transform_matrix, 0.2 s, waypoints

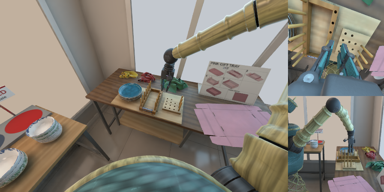R 660 -279 167, 1 -1 -100, -52 -86 0, 22. Base. Head -11 43. Camera 131 -15 611, 72 -14 -68, -19 -98 0
matrix: 0.855 -0.518 0.007 0.660 -0.518 -0.855 -0.005 -0.279 0.009 0.001 -1.000 0.167; gripper: 0.022
base: 0.000 0.000 0.000
head: -0.190 0.751

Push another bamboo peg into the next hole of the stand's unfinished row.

matrix: 0.855 -0.518 0.004 0.639 -0.518 -0.855 -0.006 -0.323 0.007 0.003 -1.000 0.165
